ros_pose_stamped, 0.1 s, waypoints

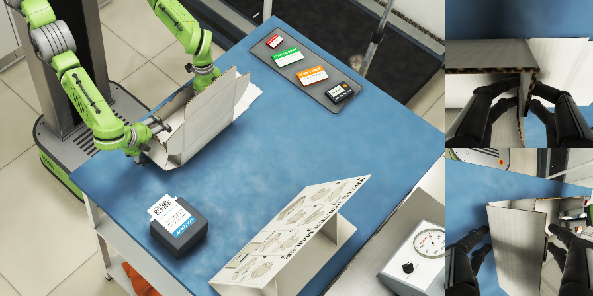R 525 -160 65, -1 59 -81, 0 81 59, 99, tips 18 -58 147, 18 58 147, -18 57 147, -18 -58 147. L 540 88 18, 31 0 -95, 3 100 2, 0, tips 19 10 141, 18 -4 141, -18 -6 140, -18 8 140. Base. Camera 1257 -806 1581, -32 43 -84, 73 68 7
right_pose: {position: {x: 0.5247, y: -0.1604, z: 0.0651}, orientation: {x: 0.001, y: -0.951, z: -0.310, w: 0.003}}
right_gripper: {position: 0.0993}
right_thumb: {thumb_x: 0.0183, thumb_y: -0.0578, thumb_z: 0.1468}
right_index: {index_x: 0.0184, index_y: 0.0575, index_z: 0.1466}
right_middle: {middle_x: -0.0184, middle_y: 0.0574, middle_z: 0.1466}
right_ring: {ring_x: -0.0184, ring_y: -0.0585, ring_z: 0.1467}
left_pose: {position: {x: 0.5403, y: 0.0880, z: 0.0185}, orientation: {x: 0.018, y: 0.988, z: 0.005, w: 0.155}}
left_gripper: {position: 0.0000}
left_thumb: {thumb_x: 0.0189, thumb_y: 0.0099, thumb_z: 0.1414}
left_index: {index_x: 0.0184, index_y: -0.0035, index_z: 0.1415}
left_middle: {middle_x: -0.0184, middle_y: -0.0060, middle_z: 0.1402}
left_ring: {ring_x: -0.0184, ring_y: 0.0079, ring_z: 0.1397}
base: {forward: 0.0000, left: 0.0000, turn_left: 0.000}

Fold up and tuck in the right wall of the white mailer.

right_pose: {position: {x: 0.5257, y: -0.1517, z: 0.0739}, orientation: {x: 0.002, y: -0.958, z: -0.286, w: -0.001}}
right_gripper: {position: 0.1005}
right_thumb: {thumb_x: 0.0187, thumb_y: -0.0581, thumb_z: 0.1472}
right_index: {index_x: 0.0184, index_y: 0.0579, index_z: 0.1466}
right_middle: {middle_x: -0.0184, middle_y: 0.0578, middle_z: 0.1465}
right_ring: {ring_x: -0.0184, ring_y: -0.0584, ring_z: 0.1468}
left_pose: {position: {x: 0.5376, y: 0.0878, z: 0.0035}, orientation: {x: 0.019, y: 0.988, z: 0.005, w: 0.153}}
left_thumb: {thumb_x: 0.0187, thumb_y: -0.0067, thumb_z: 0.1324}
left_index: {index_x: 0.0184, index_y: 0.0024, index_z: 0.1421}
left_middle: {middle_x: -0.0184, middle_y: 0.0055, middle_z: 0.1342}
left_ring: {ring_x: -0.0184, ring_y: -0.0047, ring_z: 0.1338}
base: {forward: 0.0000, left: 0.0003, turn_left: 0.001}
